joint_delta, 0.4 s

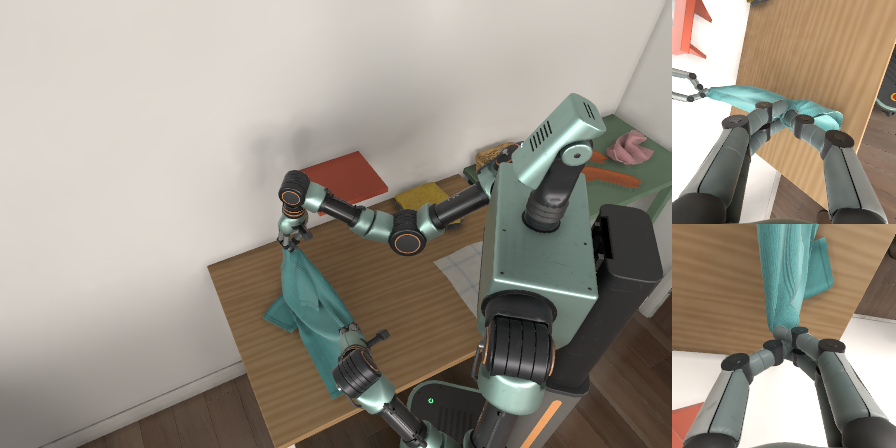R joints 43 -12 74 -11 -110 -50, 630 -144 219, 12 0 -99, 59 80 7, 0, tips 0 4 140, 12 -4 142, -12 -2 143. L joints -3 22 135 66 -96 -11, 381 117 251, 17 -71 -69, -64 45 -62, 0, tips 0 9 146, 12 -4 148, -12 -6 148. Torso joints 771. Base. Camera 242 697 1297, 20 -65 -74, -97 -26 -3

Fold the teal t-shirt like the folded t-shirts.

R419516577510504482500t500519486i500487491m500482490 L415433504452511432501t500492497i500508497m500507497
